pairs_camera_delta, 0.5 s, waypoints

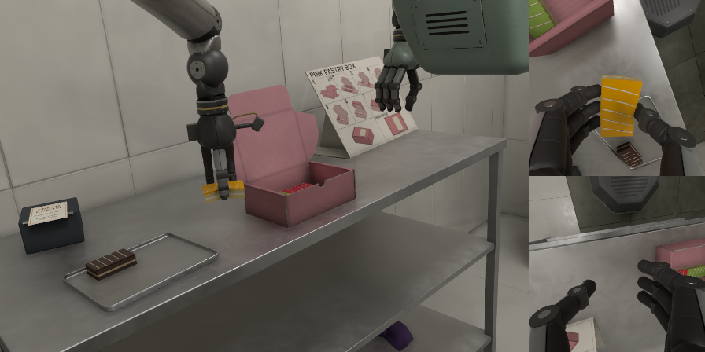R 330 -175 1209, -4 98 19, -79 8 -60, 53, tips 0 -36 145, 23 35 147, 0 35 146, -23 34 147. L -83 21 987, 9 95 28, 14 27 -95, 36, tips 0 27 145, 23 -26 146, 0 -26 147, -23 -26 146. Base. Camera 1214, -10 -95 -29

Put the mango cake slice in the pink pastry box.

R: position x=+0 y=+0 z=+0 grip=+1 thumb thumb_x=+0 thumb_y=+0 thumb_z=+0 index index_x=+0 index_y=+1 index_z=+0 middle middle_x=+0 middle_y=+0 middle_z=+0 ring ring_x=+0 ring_y=+0 ring_z=+0 | L: position x=+111 y=-53 z=+81 rotation rx=+3.2 ry=+30.5 rz=+9.2 grip=-2 thumb thumb_x=+0 thumb_y=-1 thumb_z=+0 index index_x=+0 index_y=+1 index_z=+0 middle middle_x=+0 middle_y=+1 middle_z=+0 ring ring_x=+0 ring_y=+1 ring_z=+0 | base forward=+0 left=+0 turn_left=+0.0
